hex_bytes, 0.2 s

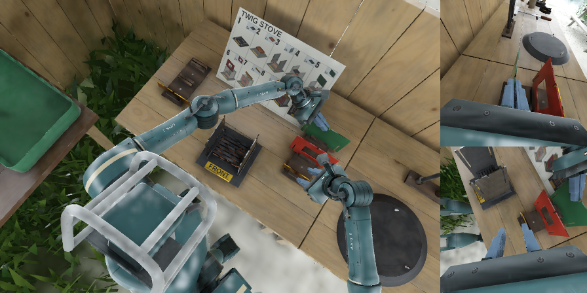R 268 903 201, -29 87 40, 73 -7 68, 34. L 377 993 402, 67 57 -47, -57 0 -82, 3. Base. Camera 1122, 1 95 31, 100 -1 0

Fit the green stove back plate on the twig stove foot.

7DA8567E682E8687E0AFE8817FA7B0800800800FFF800800800
